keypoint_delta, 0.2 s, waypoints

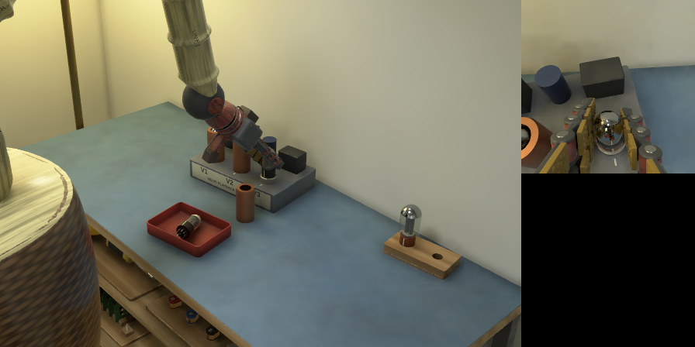R 33 754 1408, 49 73 48, 68 3 -74, 27. Camera 1658, 1 49 87, 100 -1 0

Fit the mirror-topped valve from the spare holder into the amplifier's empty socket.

R499510502507505487494502501
